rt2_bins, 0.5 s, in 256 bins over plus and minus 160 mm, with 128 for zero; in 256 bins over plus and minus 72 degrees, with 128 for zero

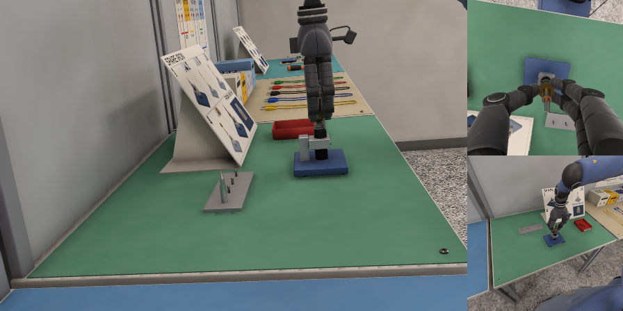R 534 -21 127, -1 0 -100, -26 97 0, 16, tips 0 -20 176, 15 17 177, -15 19 178. Base. Camera 354 1046 337, 33 -91 -26, -95 -31 -11

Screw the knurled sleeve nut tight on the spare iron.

0 127 128 128 127 128 36 254 128 128 128 128 128 128 128 128 128 128 128 128
